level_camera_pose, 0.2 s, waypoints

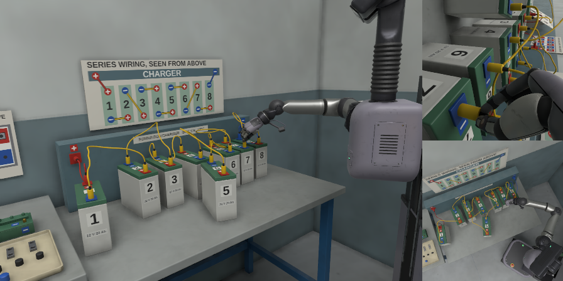R 141 301 1300, -37 79 49, -81 -1 -59, 0, tips 10 31 104, 14 46 105, 5 37 54, -9 35 49. Base. Camera 503, -1 22 97, 100 4 0
R535575575463579549419499441000t500500500i500500500m500500500r500500500 B500500500

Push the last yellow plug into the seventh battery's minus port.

R535578575465580549419500442000t503510497i502491497m500501499r500501499
